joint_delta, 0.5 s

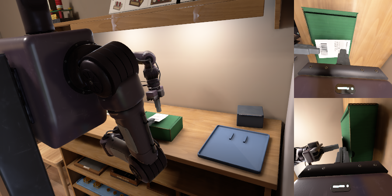R joints 13 4 -78 80 73 -20 -76, 505 39 888, 99 -1 -17, -17 -2 -98, 0. L joints 84 11 -99 55 -74 5 51, 596 58 907, 1 -12 -99, 99 12 0, 0. Torso joints 777. Base. Camera -211 -571 1368, 71 62 -35, 62 -78 -12

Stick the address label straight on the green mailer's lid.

R500500501497498500504500 L476456469432528511480501 T502 B500500500
